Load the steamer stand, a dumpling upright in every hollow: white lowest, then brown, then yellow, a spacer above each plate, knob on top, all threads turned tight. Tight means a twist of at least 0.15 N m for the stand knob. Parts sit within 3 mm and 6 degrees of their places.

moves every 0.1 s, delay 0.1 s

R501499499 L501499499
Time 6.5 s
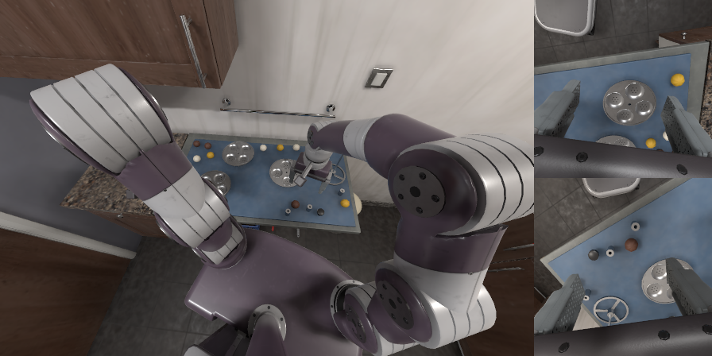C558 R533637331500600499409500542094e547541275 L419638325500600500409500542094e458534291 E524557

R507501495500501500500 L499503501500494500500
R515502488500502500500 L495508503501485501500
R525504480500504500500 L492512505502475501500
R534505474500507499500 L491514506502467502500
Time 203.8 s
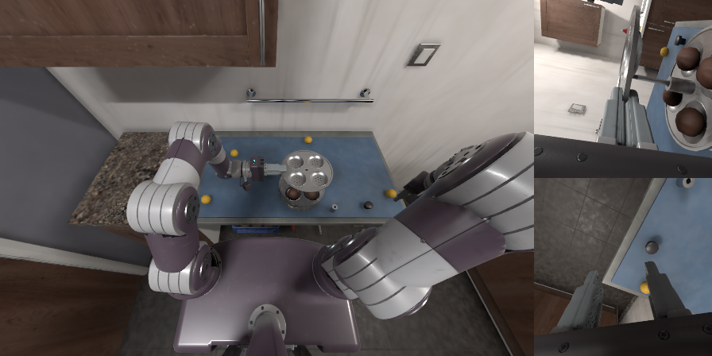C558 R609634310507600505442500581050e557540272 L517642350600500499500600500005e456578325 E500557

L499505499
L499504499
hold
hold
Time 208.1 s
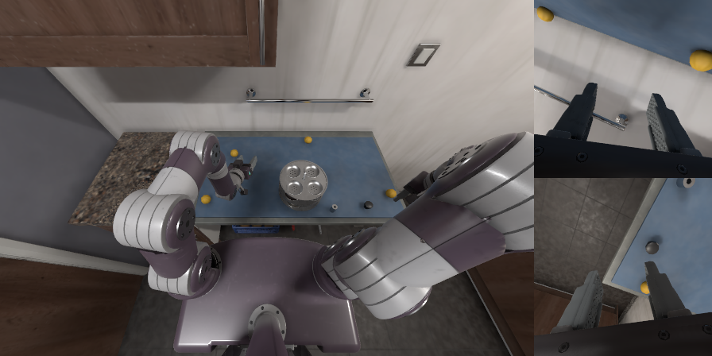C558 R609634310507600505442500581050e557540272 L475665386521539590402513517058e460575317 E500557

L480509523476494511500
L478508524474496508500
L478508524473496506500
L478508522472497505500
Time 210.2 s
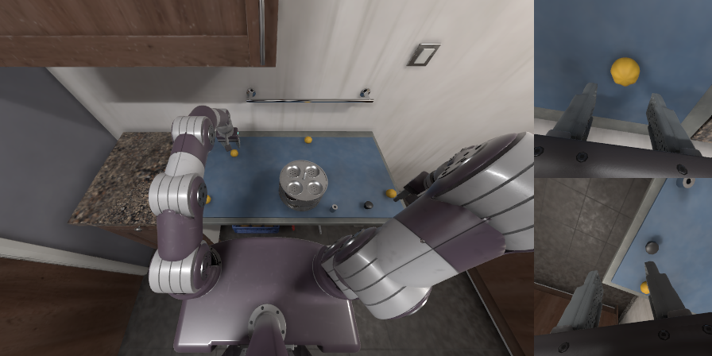C558 R609634310507600505442500581050e557540272 L453674411500597526400500501056e452584336 E500557

L499519504
L499522505501500500497
L499522504
L499519504501500500497
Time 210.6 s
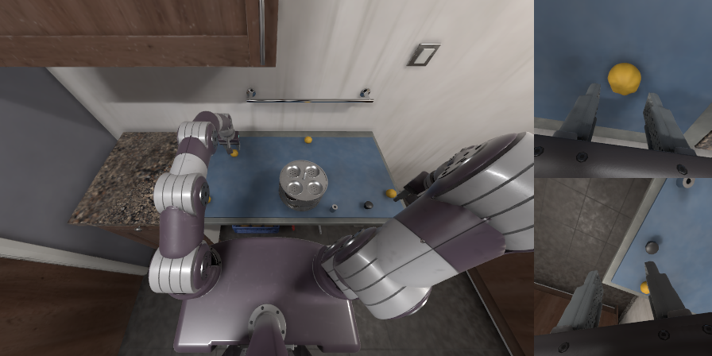C558 R609634310507600505442500581050e557540272 L453683413500597526400499501051e453592339 E500557

L500514503
L500508501500500500497
L500504500
L499501500
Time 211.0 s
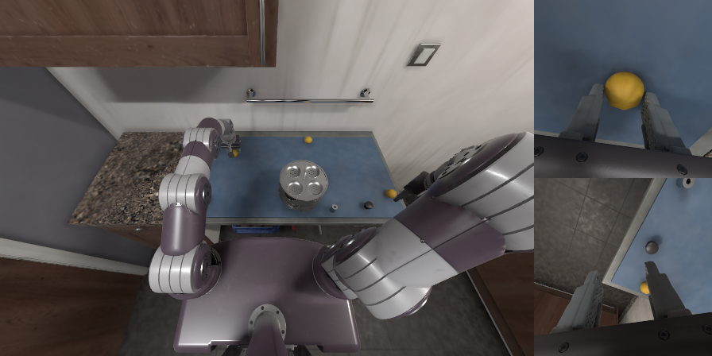C558 R609634310507600505442500581050e557540272 L453689414500597526400499501045e453597340 E500557

hold
hold
L500499498501500500497
L500499499501500500496
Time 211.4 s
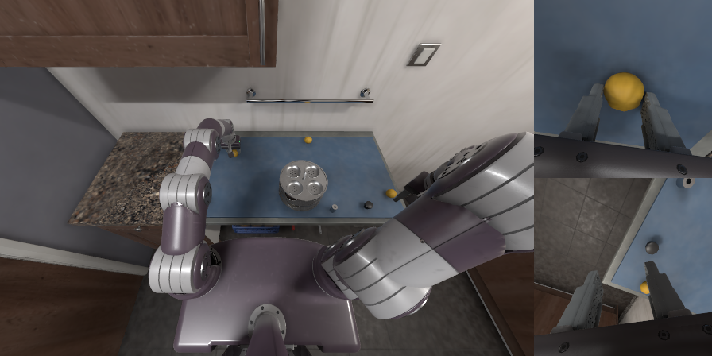C558 R609634310507600505442500581050e557540272 L453689415500597526400499501042e453596340 E500557

hold
L499499499500500500497
hold
hold
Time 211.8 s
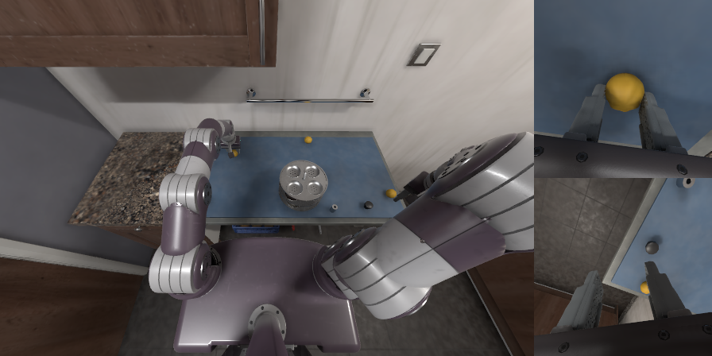C558 R609634310507600505442500581050e557540272 L452689415500596526400499501040e453596340 E500557

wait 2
L500499499500500500497
L500499499500500500496
L500499499500500500509
L499499499500500500497
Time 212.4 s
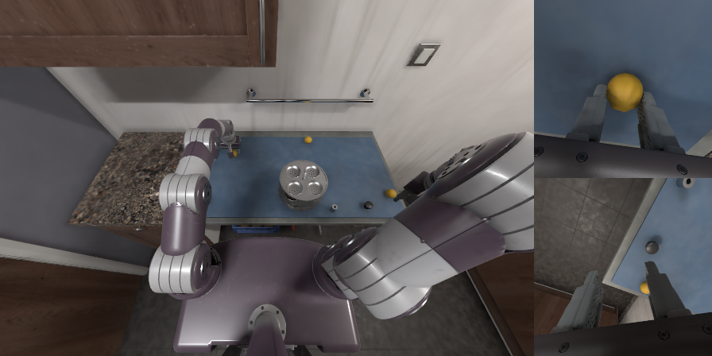C558 R609634310507600505442500581050e557540272 L453689414500596526400499501037e453596340 E500557

L499499499500500499509
hold
L500499499500500500500
hold
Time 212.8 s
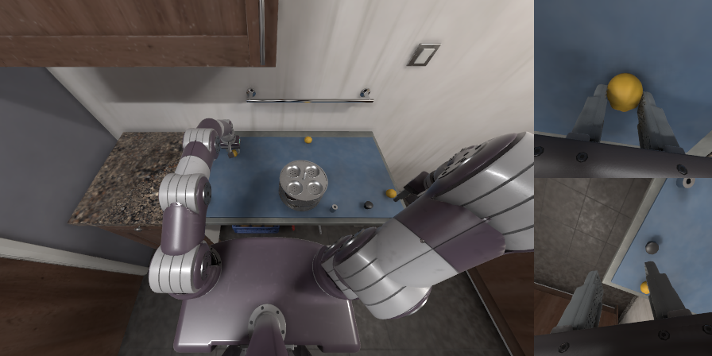C558 R609634310507600505442500581050e557540272 L453689415500597526400500501037e453597340 E500557

hold
hold
L500488499
L503475498500502500500
L514467493500505500500
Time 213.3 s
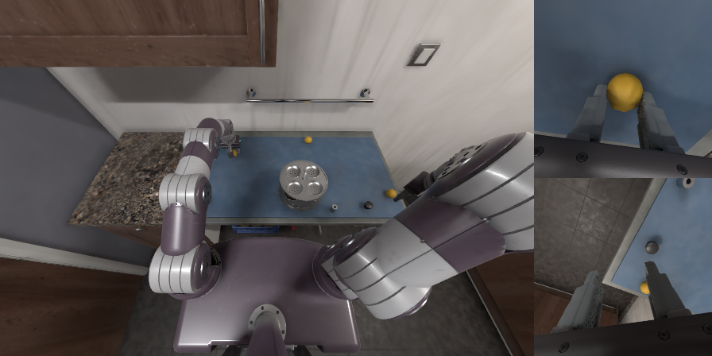C558 R609634309507600505442500581050e557540272 L453686414500596526400500501037e453593339 E500557

L526465488499509500500
L538468484499513500500
L547473481499516500500
L551477479499518501500
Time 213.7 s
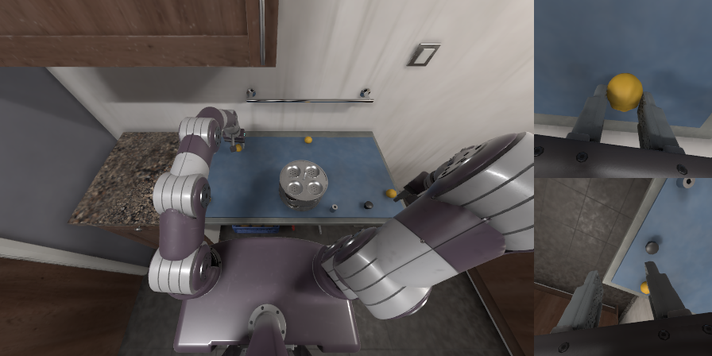C558 R609634310507600505442500581050e557540272 L466672409504597526401499517037e460580334 E500557

L553479478498520500500
L553480477498521500500
L553480478499521500500
L552479478499521500500
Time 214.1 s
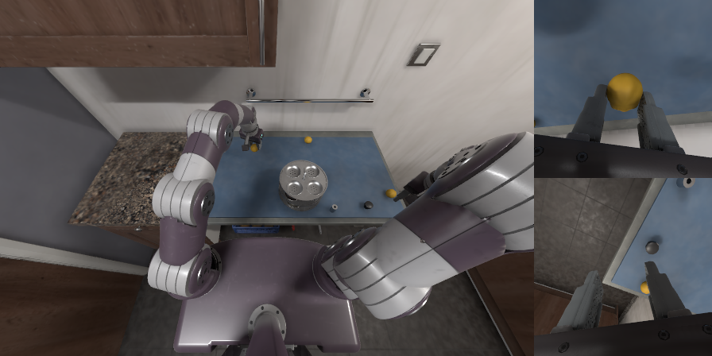C558 R609634310507600505442500581050e557540272 L492662399510597522413498549037e470573328 E500557

L552479478499522499500
L553480478499522499500
L553479478500522499500
L552479477500522499500
